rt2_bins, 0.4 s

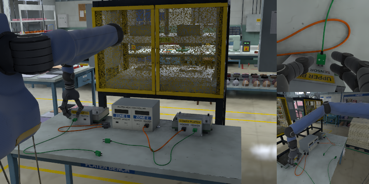R 817 67 88, 10 3 -99, -12 99 2, 35, tips 0 -30 177, 15 28 178, -15 28 178. Base. Camera -835 -929 700, 92 30 -24, 31 -95 -3

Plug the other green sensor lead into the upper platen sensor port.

0 129 127 124 128 128 128 196 128 128 128 128 128 128 128 128 128 128 128 128
